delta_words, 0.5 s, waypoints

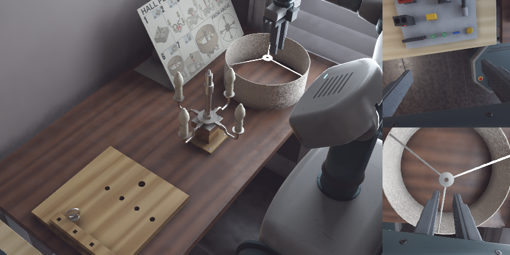R 278 967 1307, 0 100 0, 67 0 74, 25. L -322 768 316, 0 100 0, 61 0 79, 128. Base. Camera 1127, 0 71 70, 100 0 0

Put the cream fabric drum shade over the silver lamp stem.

R right 3 down 65 near 7 cw 1 L right 0 B500500500
